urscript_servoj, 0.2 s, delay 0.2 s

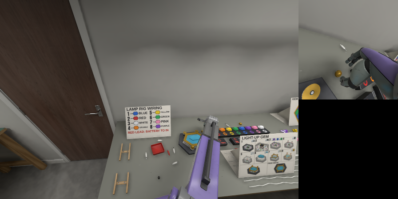R joints 46 83 122 -1 -46 2, 548 -506 933, 0 0 -100, 67 -74 0, 44, tips 15 17 122, 24 77 123, 6 75 123, -8 32 78, -18 32 70. Torso joints 706. Base. Camera 42 151 1703, 80 -17 -57, -21 -98 0
servoj([0.8099, 1.4498, 0.122, -0.0237, -0.8004, 0.0345])
rq_move(136)
set_thumb([0.015, 0.017, 0.122])
set_index([0.024, 0.077, 0.123])
set_middle([0.006, 0.075, 0.123])
set_ring([-0.008, 0.032, 0.078])
set_little([-0.018, 0.032, 0.070])
set_torso([0.706])
set_base([0.000, 0.000, 0.0000])

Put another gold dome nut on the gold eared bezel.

servoj([0.8468, 1.4218, 0.129, 0.1732, -0.7950, -0.2836])
rq_move(146)
set_thumb([0.015, 0.021, 0.122])
set_index([0.024, 0.074, 0.123])
set_middle([0.006, 0.074, 0.122])
set_ring([-0.008, 0.032, 0.077])
set_little([-0.018, 0.032, 0.071])
set_base([0.000, 0.000, 0.0005])
